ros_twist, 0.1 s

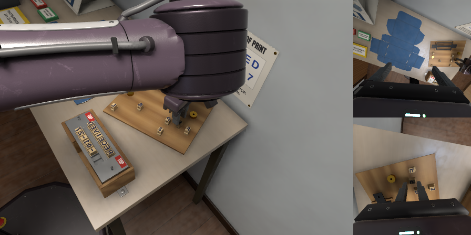R 525 -256 51, 0 0 -100, -100 -4 0, 25. L 571 153 396, 0 0 -100, 9 -100 0, 110. Base. Camera 145 -501 635, 51 34 -79, 64 -76 8

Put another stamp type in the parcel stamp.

right_twist: {linear: {x: 0.000, y: 0.000, z: -0.049}, angular: {x: 0.00, y: 0.00, z: 0.09}}
right_gripper: {position: 0.025}
left_twist: {linear: {x: 0.000, y: 0.000, z: 0.000}, angular: {x: 0.00, y: 0.00, z: 0.00}}
left_gripper: {position: 0.110}
cmd_vel: {linear: {x: 0.000, y: 0.000}, angular: {z: 0.00}}
